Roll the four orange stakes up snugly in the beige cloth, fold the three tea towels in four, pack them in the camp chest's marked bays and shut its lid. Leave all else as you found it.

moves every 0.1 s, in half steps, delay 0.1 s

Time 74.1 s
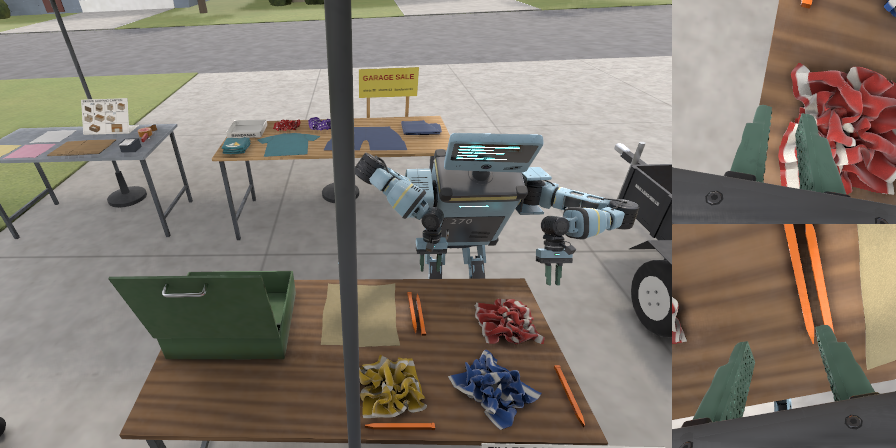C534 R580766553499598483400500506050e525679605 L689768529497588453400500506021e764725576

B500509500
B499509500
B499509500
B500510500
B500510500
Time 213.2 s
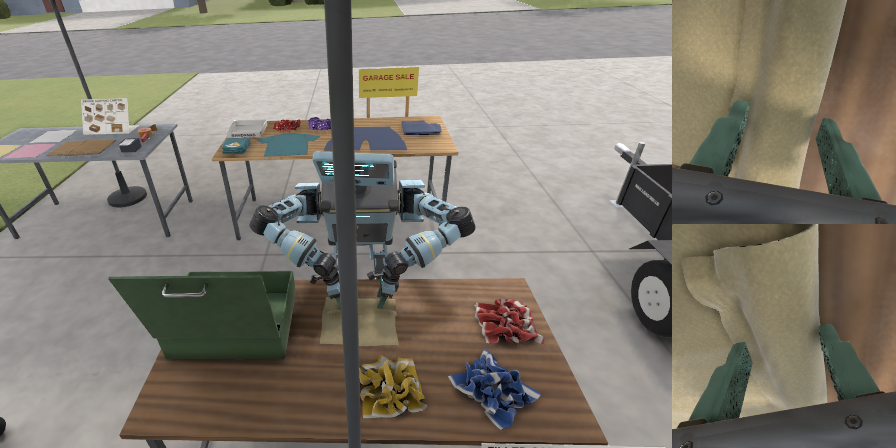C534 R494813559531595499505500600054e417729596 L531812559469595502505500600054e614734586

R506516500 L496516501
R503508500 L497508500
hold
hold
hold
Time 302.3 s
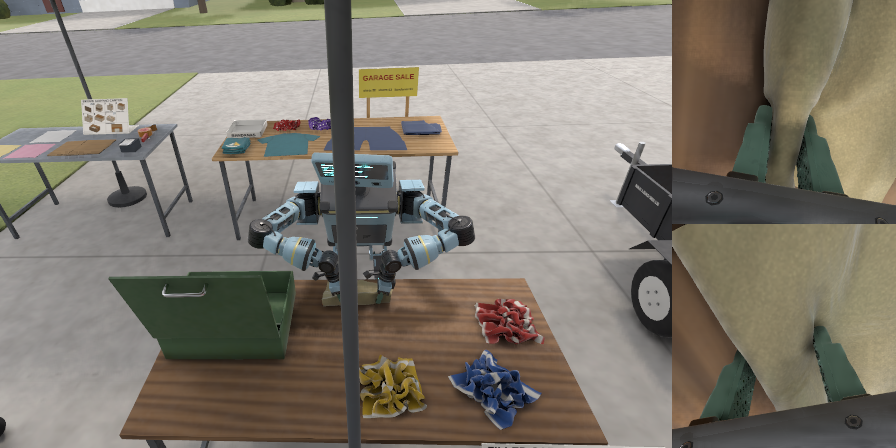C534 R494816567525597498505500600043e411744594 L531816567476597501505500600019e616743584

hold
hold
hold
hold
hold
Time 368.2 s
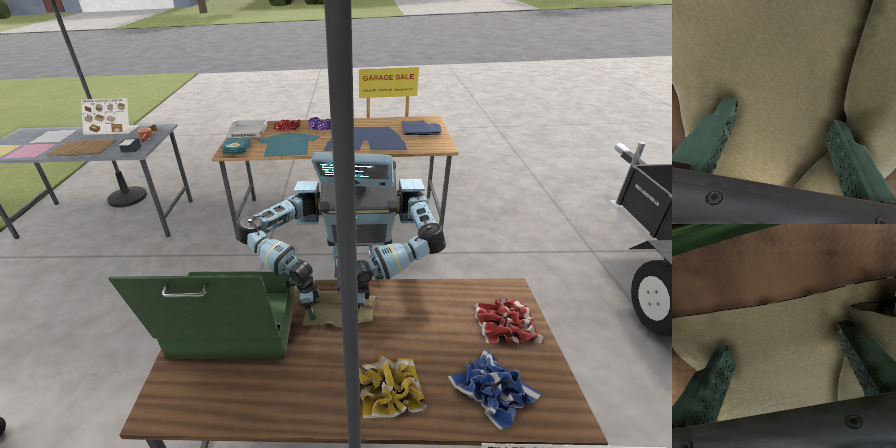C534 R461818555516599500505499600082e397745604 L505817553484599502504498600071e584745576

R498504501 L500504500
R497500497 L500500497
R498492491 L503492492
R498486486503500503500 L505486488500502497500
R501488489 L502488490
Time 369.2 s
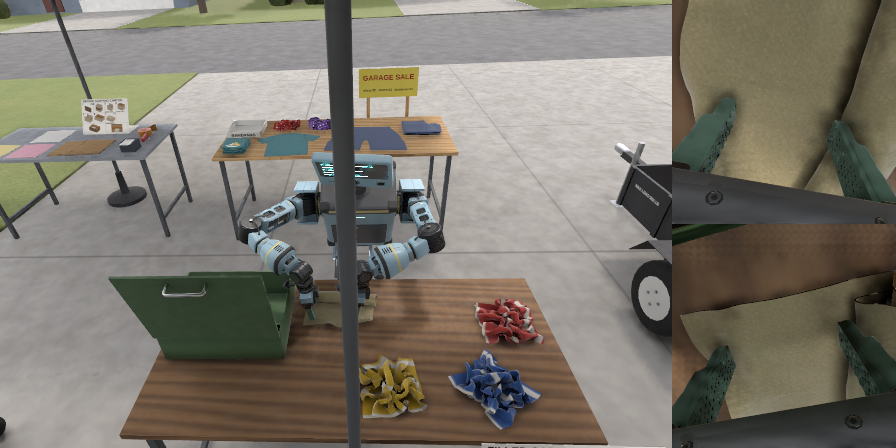C534 R461816553514599502505497600082e399744602 L506815551486599503505498600072e584744576

R497486466495500512460 L516486470495498488490
R497486460497500515467 L521486463495500485473
R496490461499500514500 L521490463497500484500
R497494469499500511500 L516492470500500487500
R497494479498500510500 L510494481498500491500
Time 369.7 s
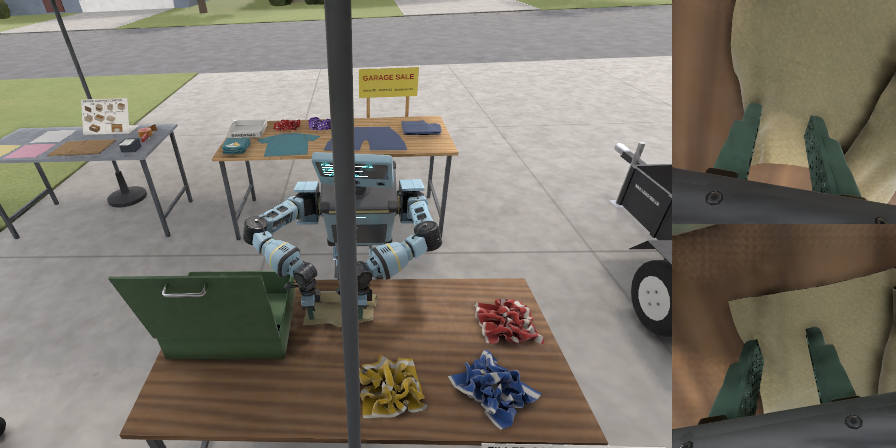C534 R460813543502600500505500600035e407742597 L511812542498600500504500600035e579741576

R498496489 L508496491499500496500
hold
R500502500
hold
hold
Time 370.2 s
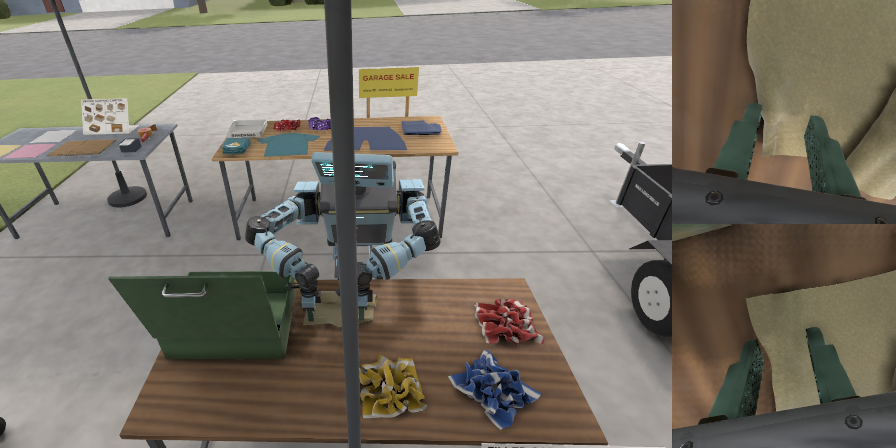C534 R460812542500600499505501600035e408741596 L512812541500600500504500600035e579741576

hold
R501508502 L499510493500500500509
R503518503502498499500 L500520487
R503522503503498500500 L500524487
R503520500 L500520487499502498500
R503512500 L501512492
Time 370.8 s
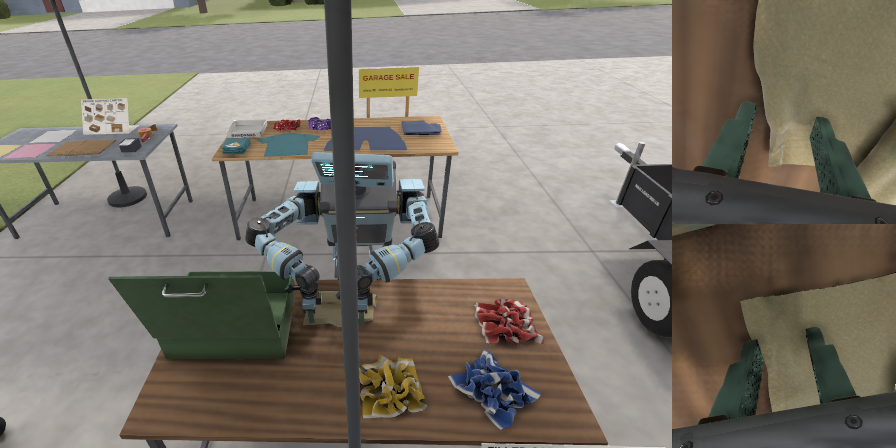C534 R460816542500600500504500600035e409743595 L512815539500600500504500600044e577744576

R501504502
hold
L500500500
hold
R500504500 L500504500
R500508500 L500508500
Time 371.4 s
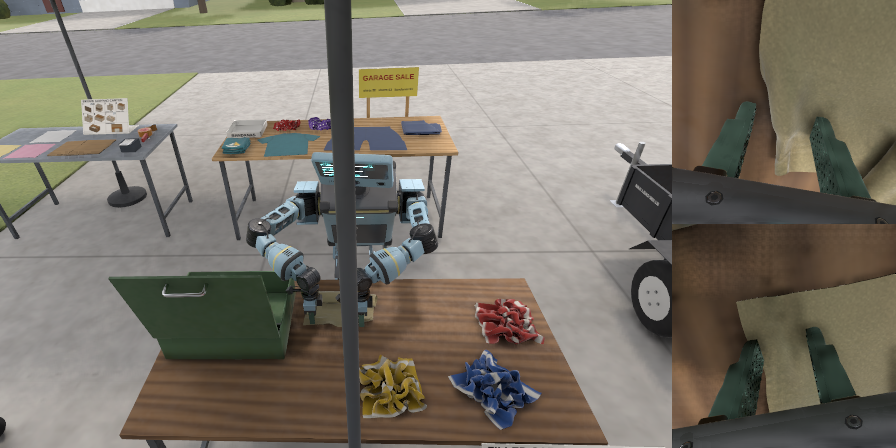C534 R461817542500600500504500600035e409744595 L512817538500600499505500600044e576745576

R500510500 L500510500
R500510500 L500510500
R500510500500500500497 L500510500
R500500500 L500500500
hold
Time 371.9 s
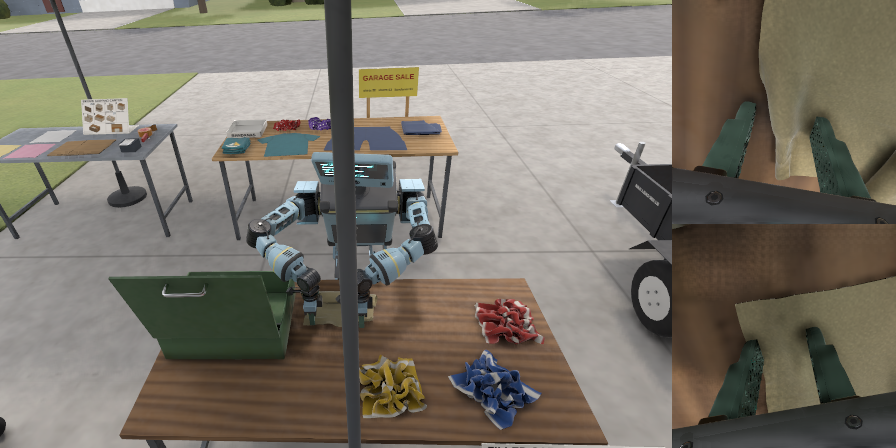C534 R461818542500600500504500600032e409744595 L512818538500600499505501600044e576745576

hold
hold
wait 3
R500504500500500500503 L500504500
R500506500500500500503 L500506500
R500508500 L500508500
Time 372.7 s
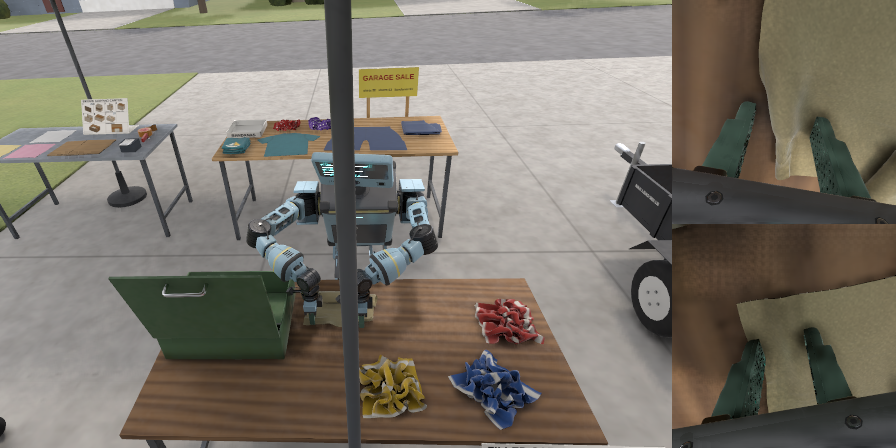C534 R461818542500600500504500600035e409744595 L512818538500600499505501600044e576745576

R500508500502500499497
hold
R498510501 L500510500
hold
L500508500
hold
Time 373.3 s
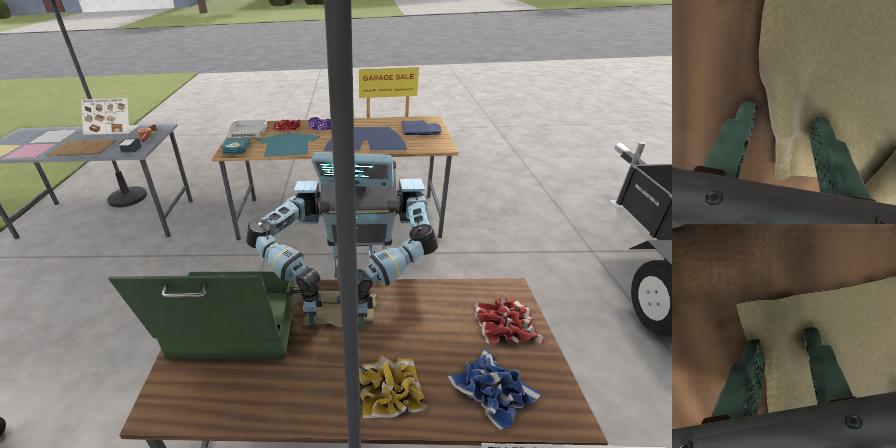C534 R461818542500600500504500600032e409745595 L512818538500600500505500600044e576746576

R498508501
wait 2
L500508500500500500500
R500510500500500500500 L500508500502500499500
L500510500503500500500
hold
R498508501 L500508500
hold
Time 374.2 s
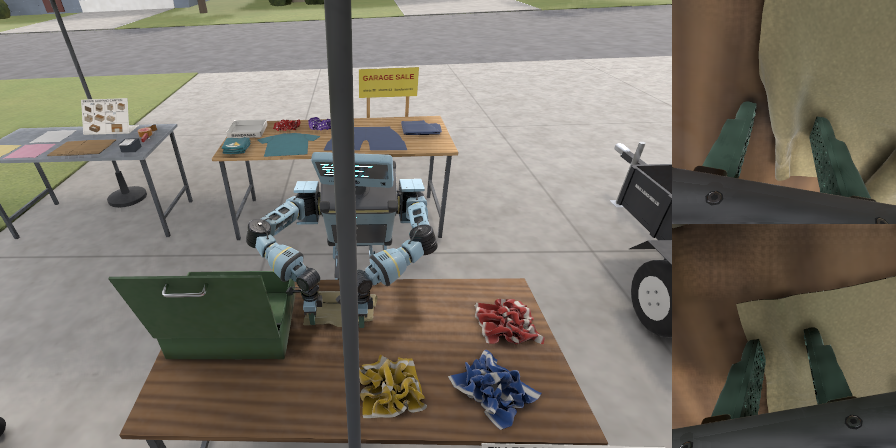C534 R461818542500600499504501600032e409744595 L512818538500600501505499600044e576746576

hold
hold
R500510500 L500510500
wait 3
L500508500502500499500
hold
R498508501 L498510501502500499500
hold
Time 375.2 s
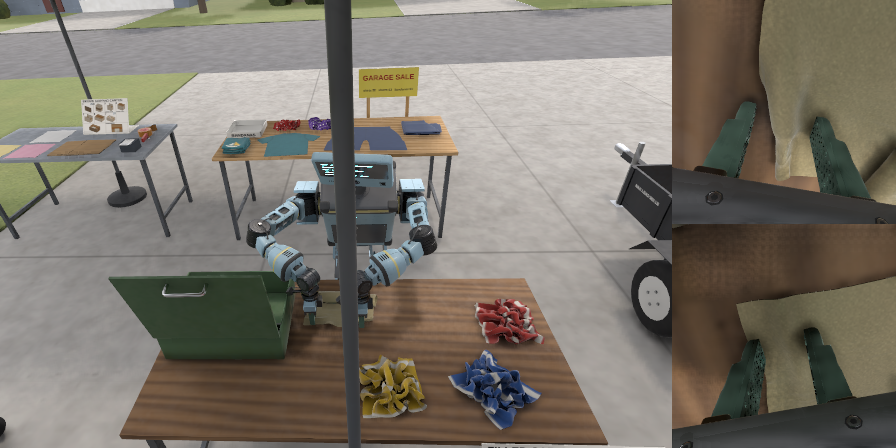C534 R461818542500600499504501600032e409745595 L512818538500600502505498600044e576746576

hold
L501508502
R500510500
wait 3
L498510501502500499500
R498508501
hold
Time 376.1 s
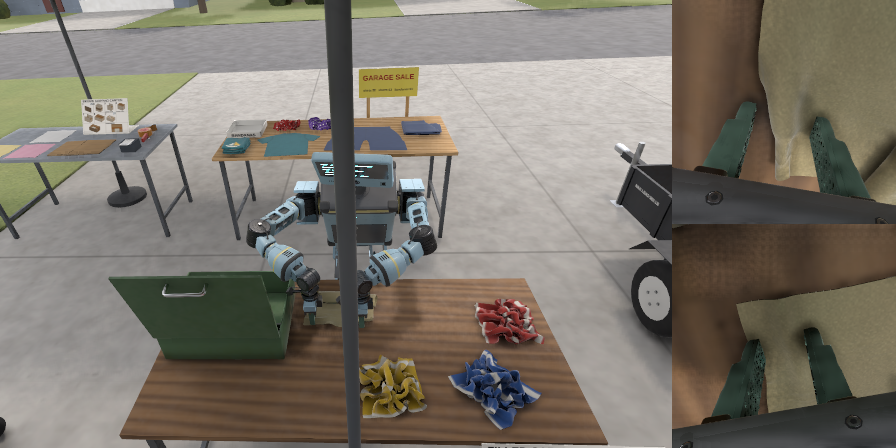C534 R461818542500600499504501600032e409745595 L512818538500600503505497600044e575747576

L500508503
R500510500
hold
L500508500
hold
R498508501
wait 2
R500508500501500502497 L500508500500500500497
hold
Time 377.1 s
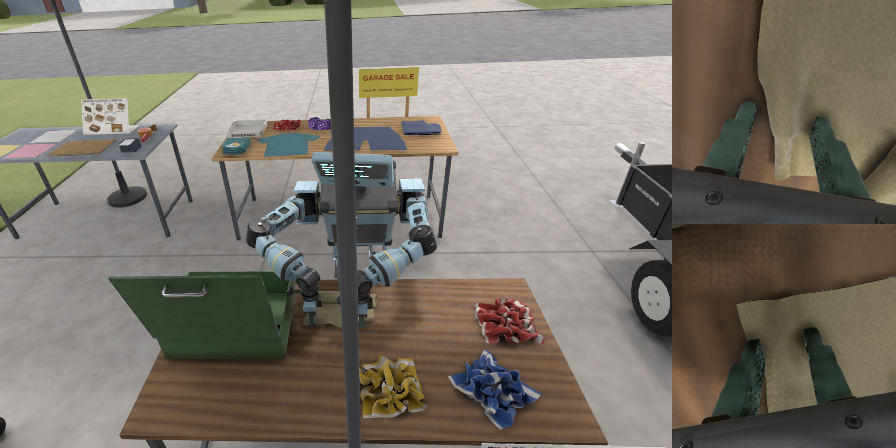C534 R461818542500600499504501600031e409745595 L512818538500600503505497600043e576747576

R500508500500500500497
L500508500502500499497
R498508501500500500497
L500508500500500500497
R499508498500500500497
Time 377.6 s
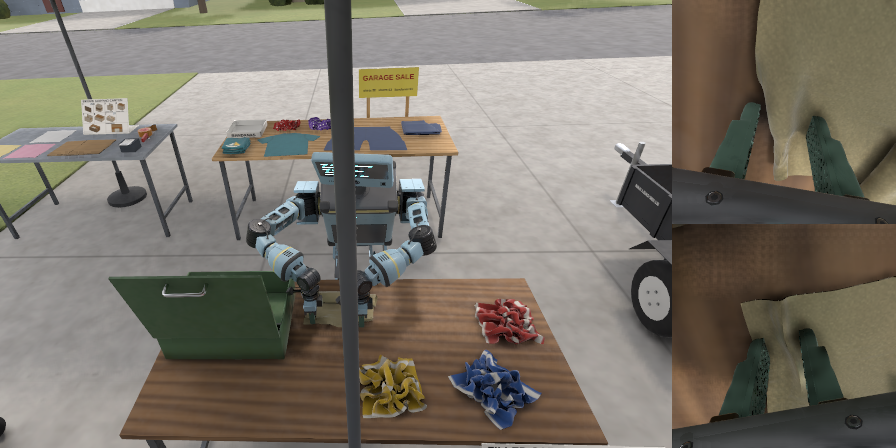C534 R461818542500600499504501600025e409744595 L512818538500600503505497600036e575747576

L500508500500500500497
R499508498503500500497
L500508497500500500497
R499508498500500500497
L502508499499500498497
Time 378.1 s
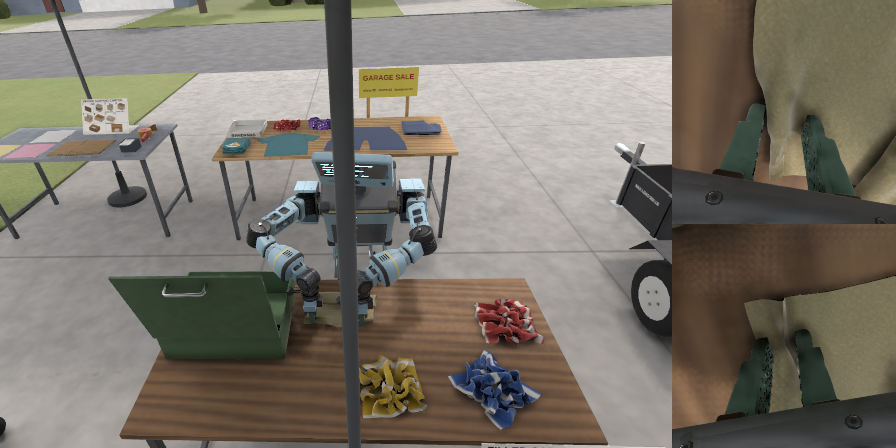C534 R461818542500600499504501600017e409745595 L512818539500600504505496600030e576747576

R498508501500500500497
L502508499500500500497
R500508500501500502497
L500508497499500498497
R500508500500500500497
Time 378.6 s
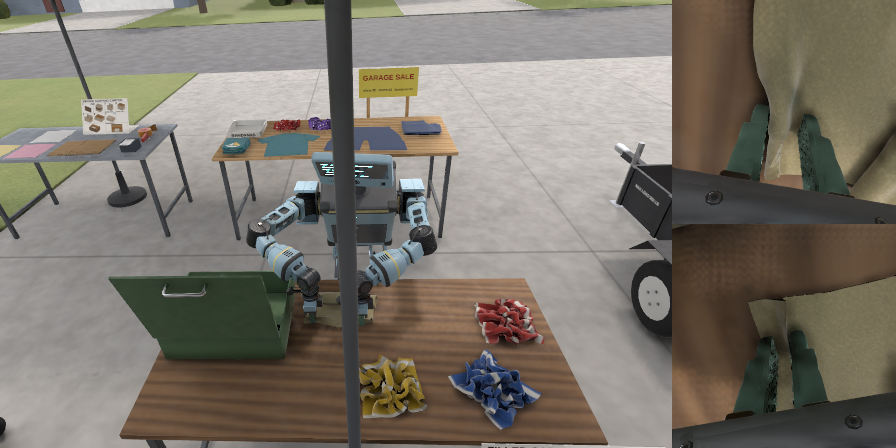C534 R461818542500600499504501600012e409744595 L512818539500600504505496600022e576747576

L500508497499500498497
hold
R499508498502500499497 L502506499500500500497
hold
R499508498501500502497 L500508497500500500497
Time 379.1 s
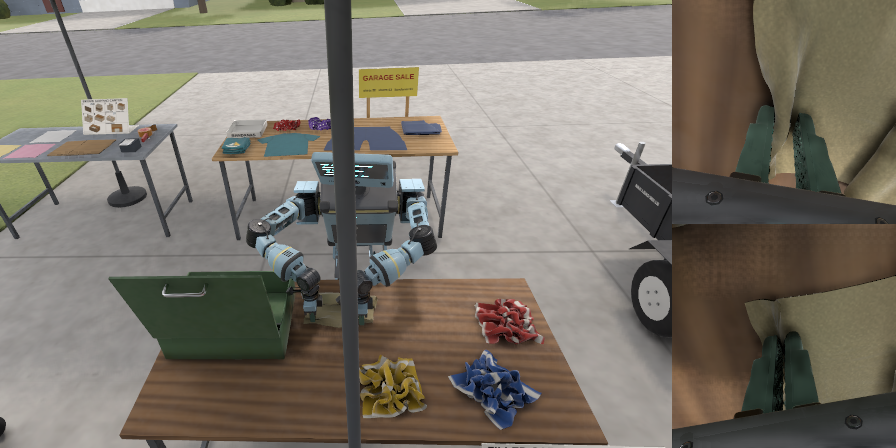C534 R461818542500600499504501600004e409745595 L512818539500600503505497600017e576747576

hold
L500508500500500497497
hold
L500508497500500500497
R499508498500500500507
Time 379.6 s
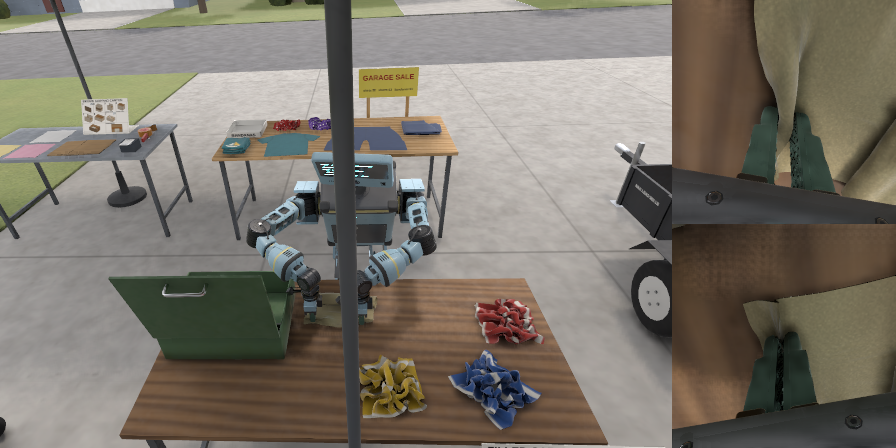C534 R461818542500600499504501600003e409745595 L512818539500600504505496600009e575747576

hold
hold
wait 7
R499504498502500499504 L502504499499500498497
R499502498 L502502499499500498504
R500502500500502500500 L500500497496500498504
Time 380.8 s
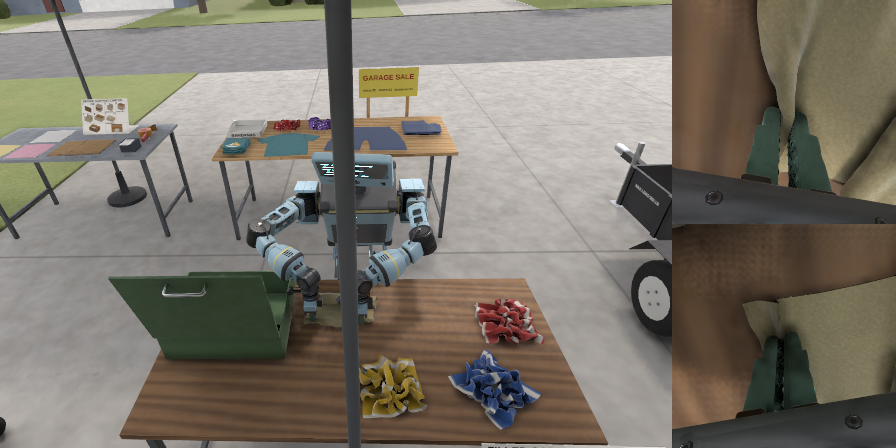C534 R461818542500600500504500600003e409745595 L512818539500600503505497600008e576746576

R500500500501502502500 L500498500493500501500
R500496500 L501494502
R500490503 L501488502497502500500
R501476507 L500476506
R500462513 L499462514
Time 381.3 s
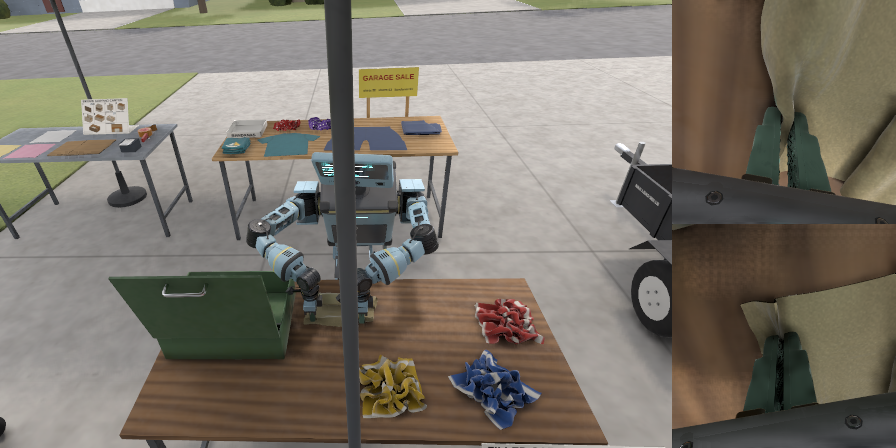C534 R461817543500600500505500600003e408743596 L512816539500600500505500600008e577744576

R501448526497500500500 L501448526497498500500
R500440540494500500500 L501440538494500500500
R500440552492500499500 L500440552490500501500
R502450564490500501500 L502450564489500502500
R503464574486500502500e461470541 L503464574487500500500
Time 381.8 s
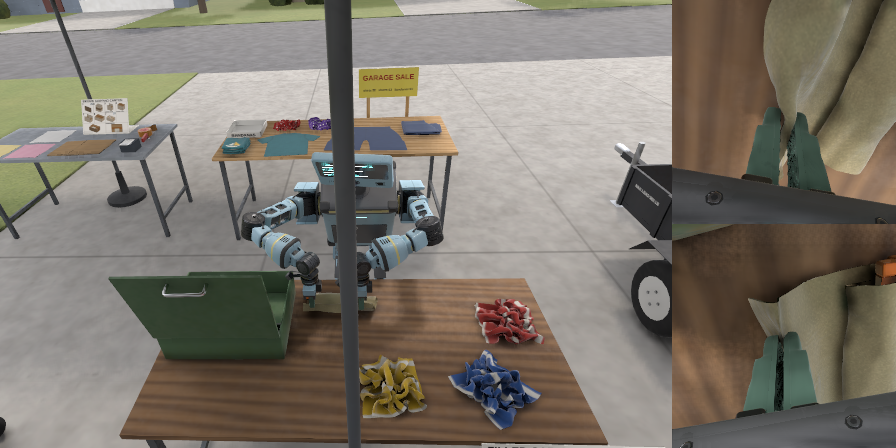C534 R461802553500600495505505600003e400736603 L512802549500600493505507600008e584732578

R502480580484500500500e461478541 L504480578484500500500e520458514
R501498578484500500500e466492537 L503498577484500500500e510462512
R502512570484500500500e474500528 L502512570483500502500
R501528560483500502500 L503528558483500502500
R502536548482500500500 L502536548484500500500
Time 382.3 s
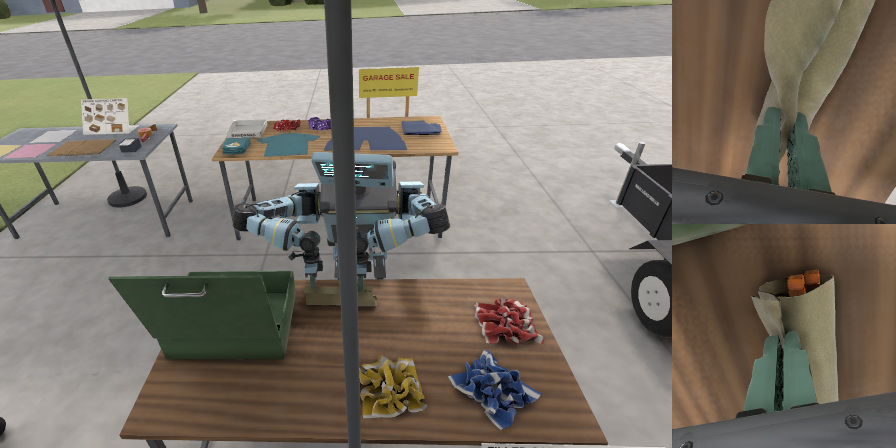C534 R462800573499598479505521598003e392734612 L513800569499597478505522597008e587724581

R502542536486500499500 L502542536487500500500
R500542524489500499500 L500540524487500500500
R500536516490500501500 L500534516490500501500
R501526510 L499526508
R501514504 L501516504497500500500
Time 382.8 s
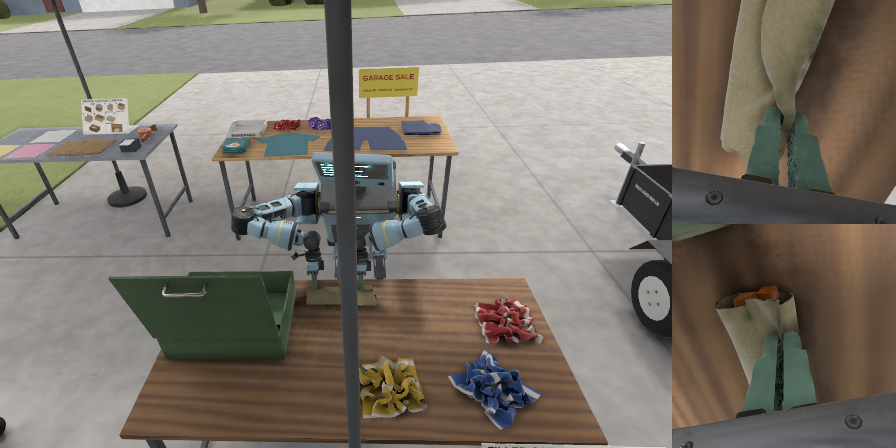C534 R462811580499594467505533594003e390740612 L514810576499594467505533594008e582726579

hold
hold
hold
R500504503508500501511
R499508508518500500500
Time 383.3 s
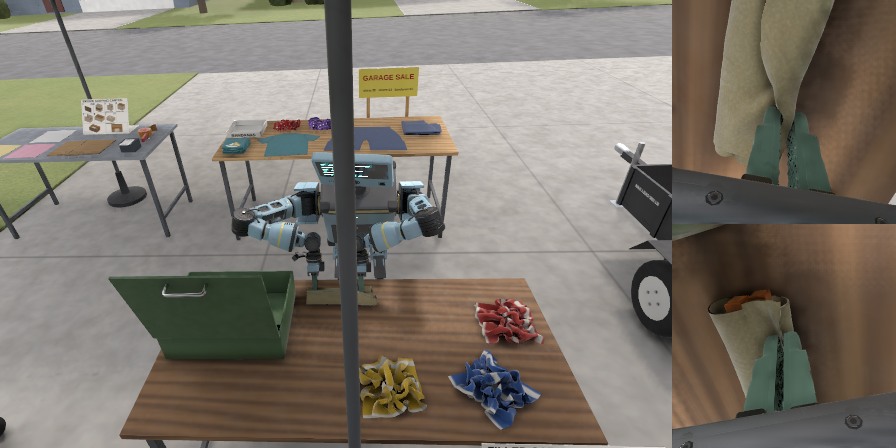C534 R463812580499594467505533594003e390740612 L514811577499594466505534594008e582727579

R500512513526500499500e506492495
R502512517530500498500
R500508521534500500500
R501506526533500498500
R501500528526502499500
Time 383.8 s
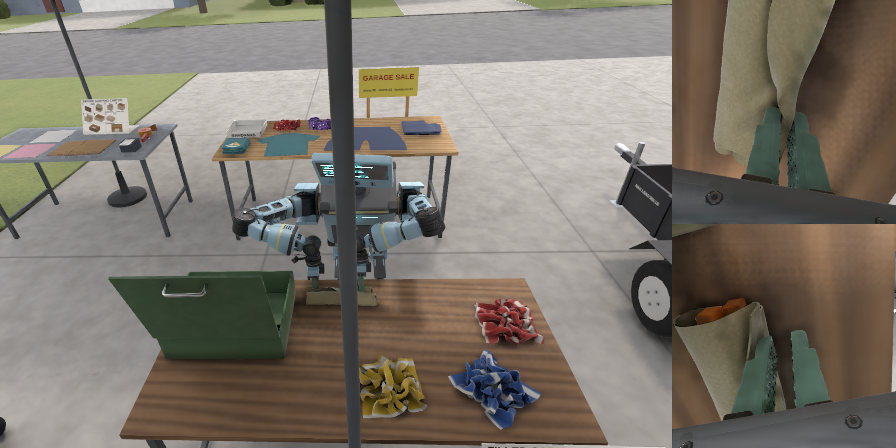C534 R463814585500600494505506600014e392740610 L514811577499594466505534594008e582727579

R501492526521500500500
R501476520513500500500
R499460511506500500500
R500446500500500500500
R499440490494500500500e498468513
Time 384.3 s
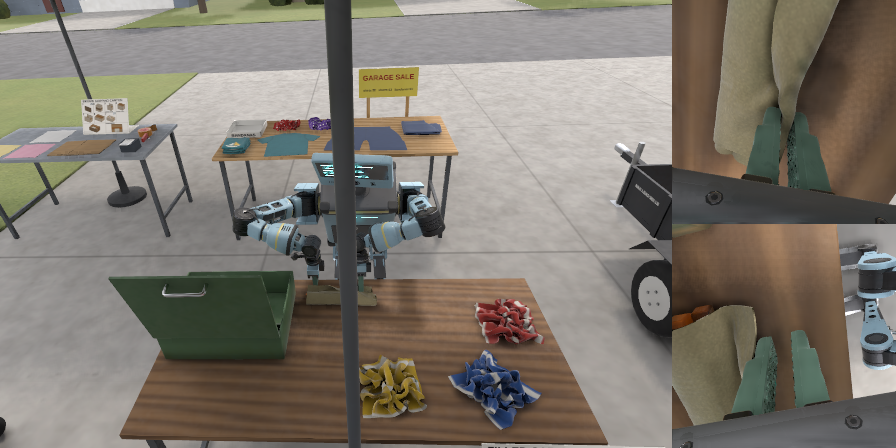C534 R463808590500600507505493600014e392737611 L514811577499594466505534594008e582727579

R499444480490500501500e499466511
R499454474491500502500
R500476482496500501500
R501492492
hold
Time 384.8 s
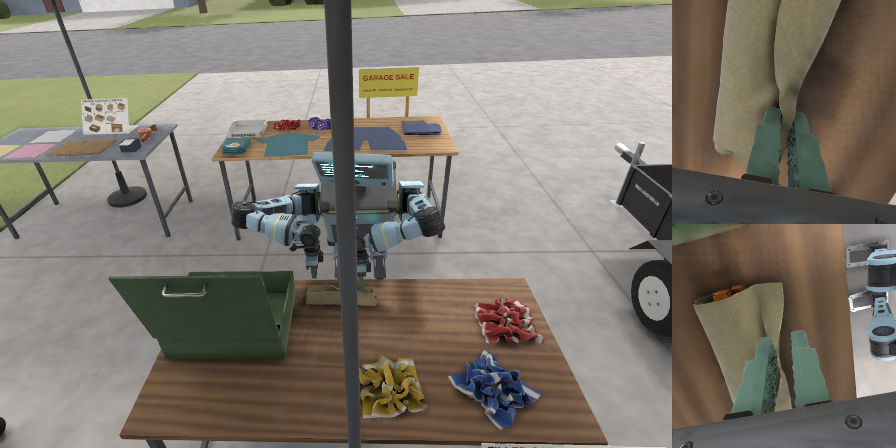C534 R463797586500600501505499600014e392731613 L514811577499594466505534594008e582727579

hold
L500504503510500499512
L501508507520500499500
L500510513527500501500
L500512518531500500500
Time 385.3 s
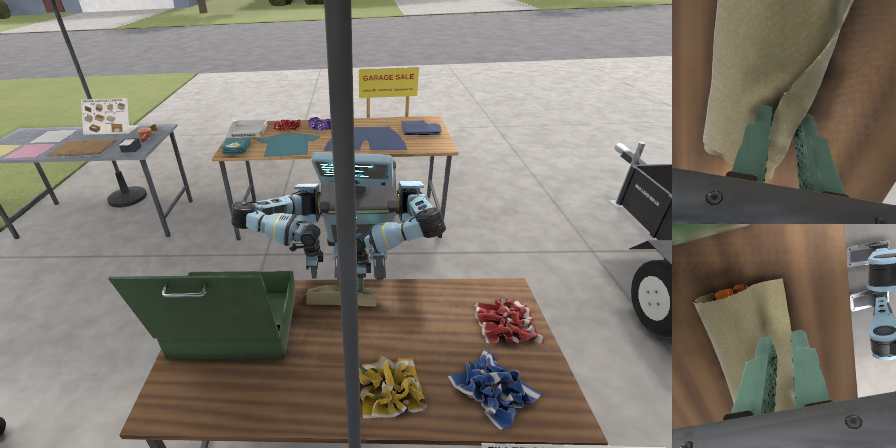C534 R463797586500600501505499600014e392731613 L514812578500596473505527596020e583728579

L501512523533500498500
L501508526531500500500
L502500527526500499500
L501492526520500499500e503500500
L501476520513500500500e503490503
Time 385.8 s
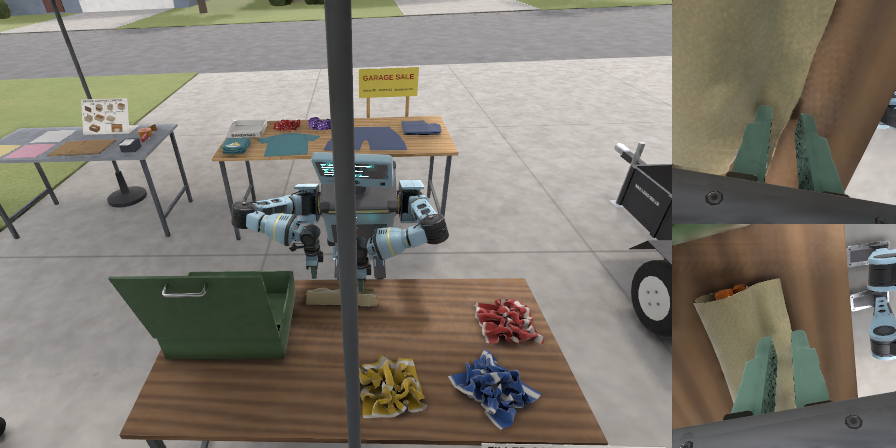C534 R463797585500600501505499600014e392731613 L514814584500600502505498600020e586734578

L499460511507500499500e507482505
L500446500500500500500
L501440489494500500500
L500444479492500499500
L498454473490498501500
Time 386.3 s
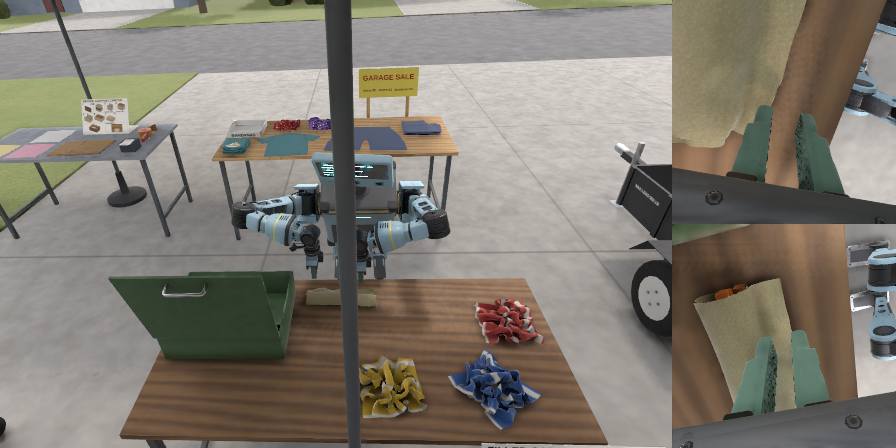C534 R463797586500600501505499600014e392731613 L514801585501600504505496600020e588727580

L499474480
L499490493
L500500500
hold
hold
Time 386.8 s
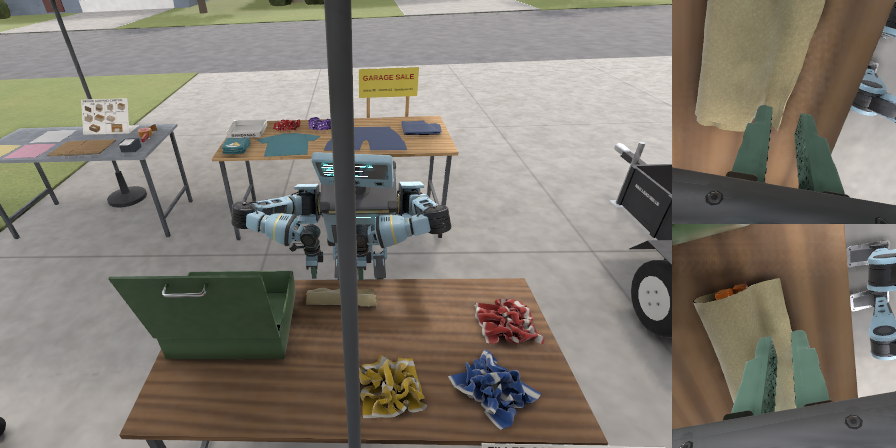C534 R463797586500600501505499600014e392731613 L514796582500600500505500600020e589725580

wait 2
B500502500
B500505500
R500500500 B500508500
B500511500
B500513500
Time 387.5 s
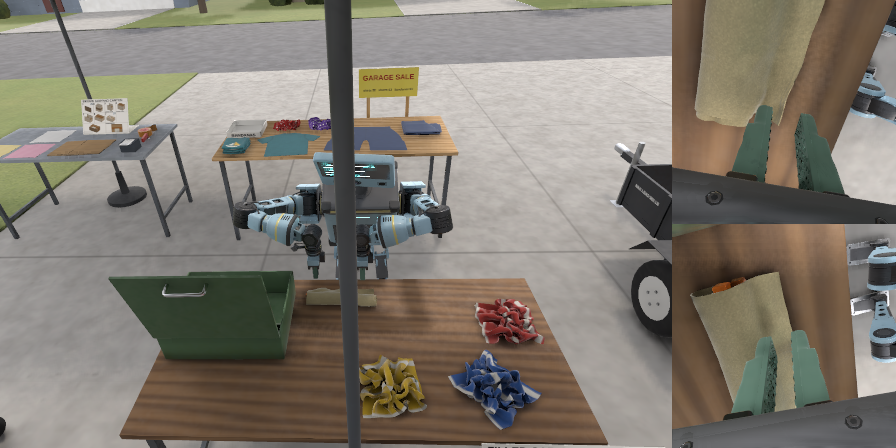C534 R466797585500600501505499600014e395732613 L517796582500600500505500600020e592725580

B500515500
B500518500
B500520500
B500522500
B500525500
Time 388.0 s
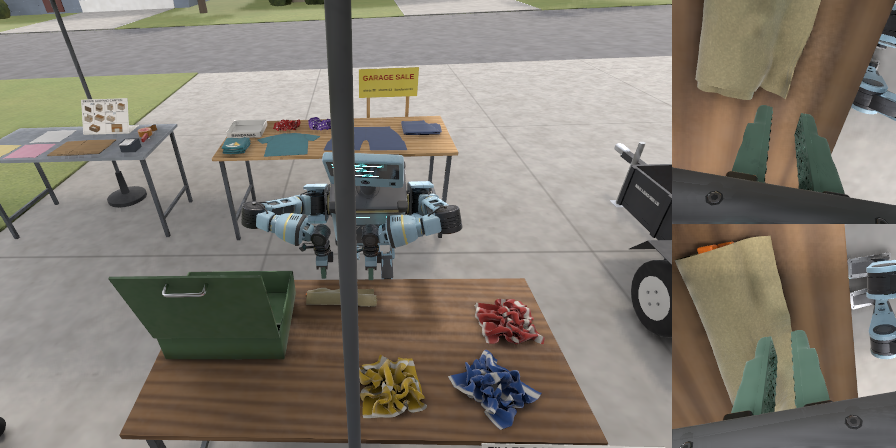C534 R475797585500600501505499600014e403732612 L526796581500600500505500600020e599725580

B500527500
B500528500
B499530501
B499532501
B500534500
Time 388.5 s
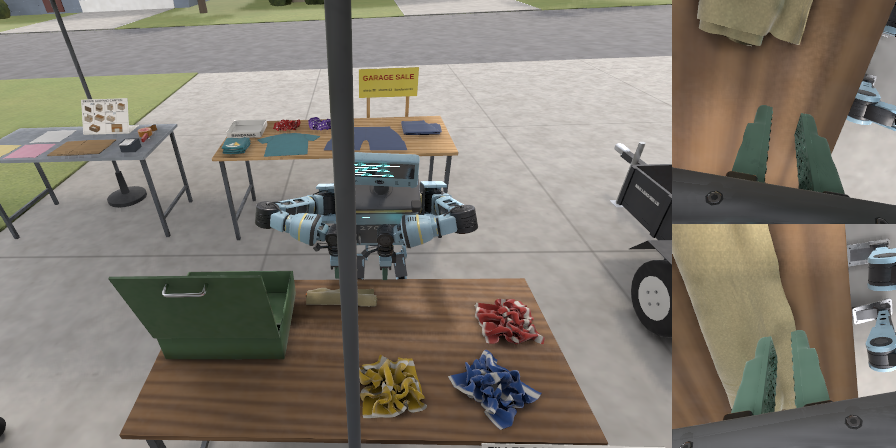C534 R492797584500600501505499600014e421732611 L543796580500600500504500600020e618725579

B500535500
B500536500
B500537500
B500538500
B500539500
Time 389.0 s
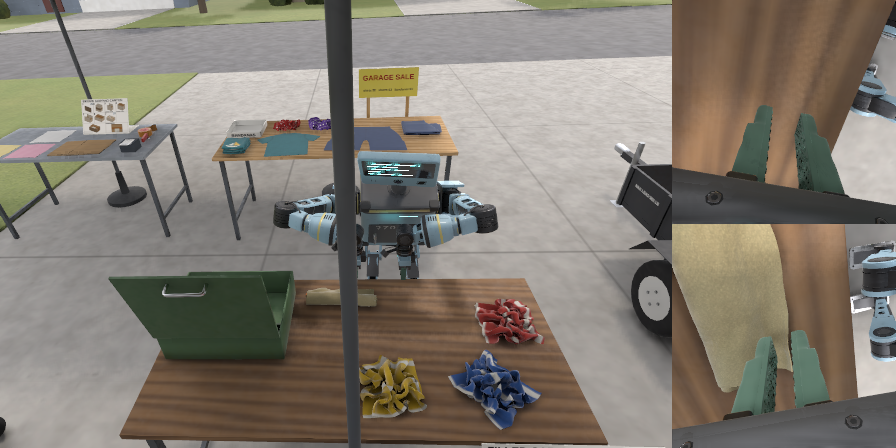C534 R511797583500600501505499600014e441732610 L563796579500600500504500600020e638725578

B500540500
B500540500
B500540500
B499540500
B499540501
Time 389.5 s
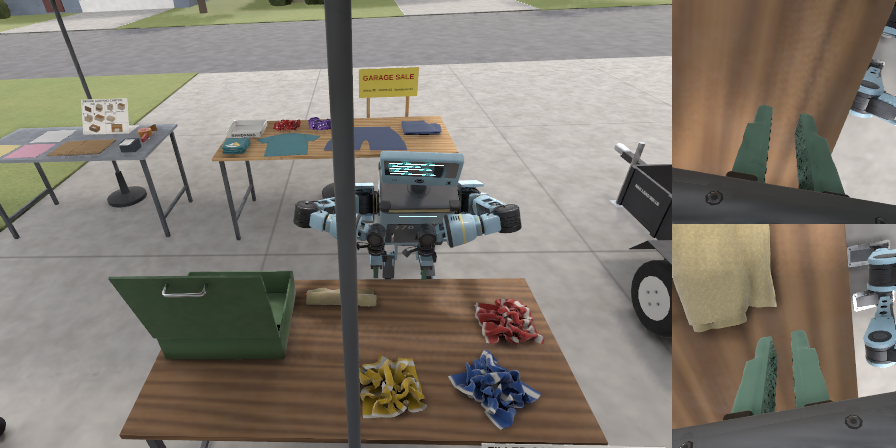C534 R533797582500600501505499600014e463732609 L585796578500600500504500600020e659725577

B500540501
B500540500
B500538500
B500537500
B500537500
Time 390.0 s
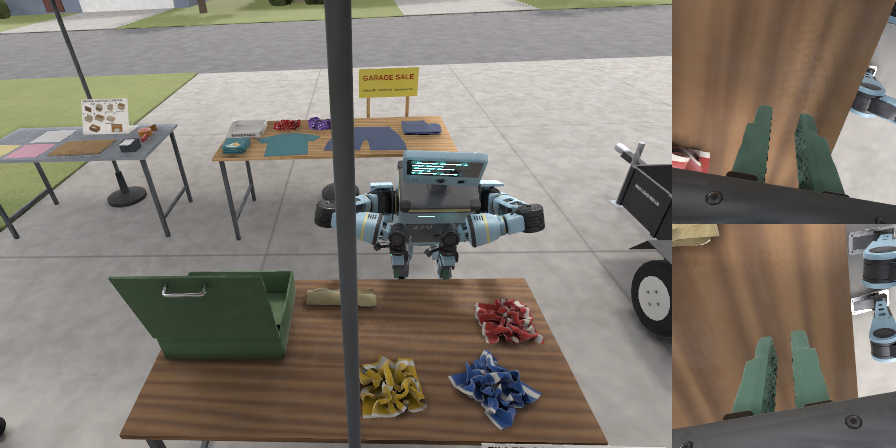C534 R555797581500600501505499600014e484732608 L606796577500600500504500600020e681725576

B500536500
B500534500
B500533500
B500531500
B499529500
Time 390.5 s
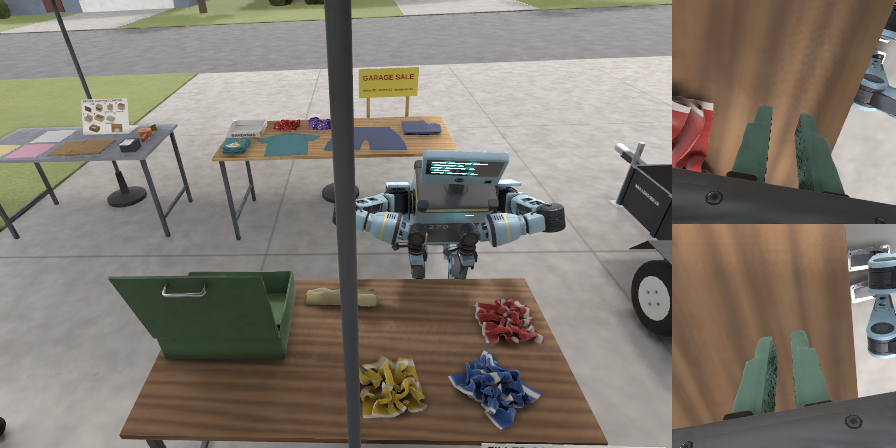C534 R571797580500600501505499600014e499732607 L623796577500600500504500600020e696725576

B499528500
B500526500
B500524501
B500521501
B500519500
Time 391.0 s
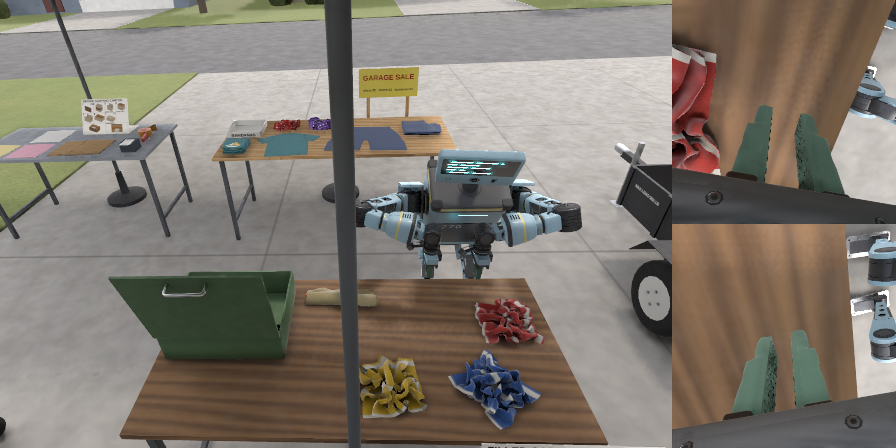C534 R587797580500600501504499600014e516732606 L638796576500600500504500600020e713725575

B500517500
B500514500
B500512500
B500509500
B500507500
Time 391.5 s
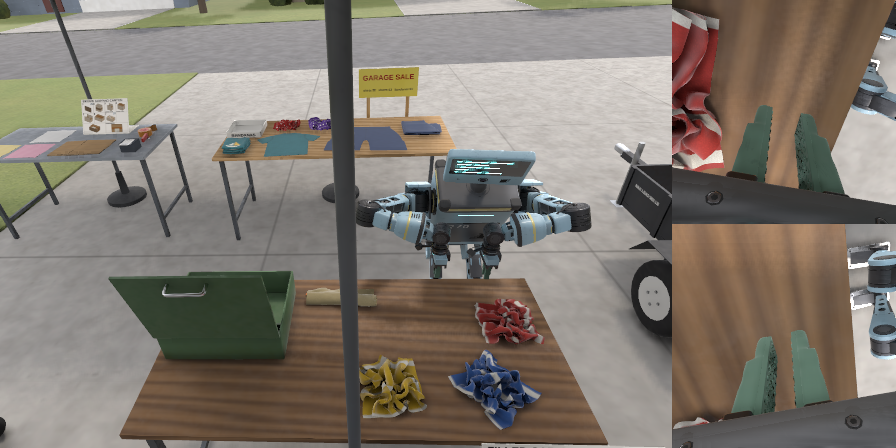C534 R594797579500600501505499600014e523732606 L645796576500600500504500600020e720725575

hold
hold
hold
R506498498500492500527 L503498497500508500520
R515496493500482500500 L512496495500518500500
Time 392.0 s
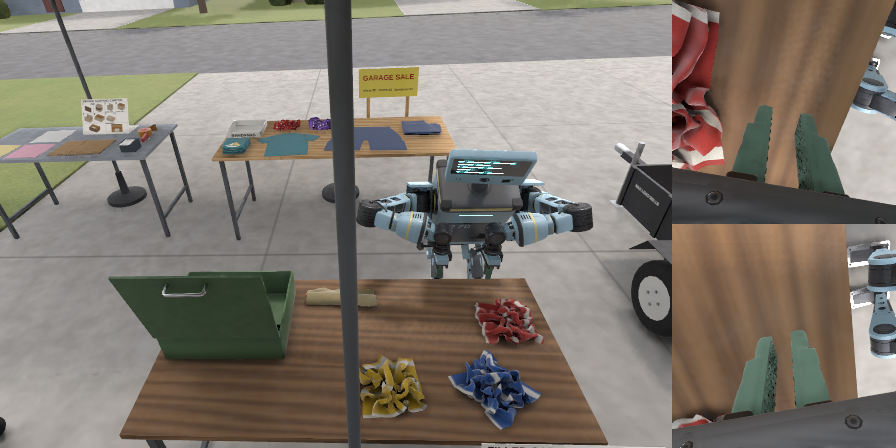C534 R595797579500600501502499600016e525731606 L646796576500600500506500600020e722726575

R522494489500474500500 L519496492500526500500
R526494488500466500500 L524494488500534500500
R530494485500462500500 L525492489500538500500
R532494485500462500500 L525492489500538500500
R531494484500464500500e530490477 L524492488502538499500
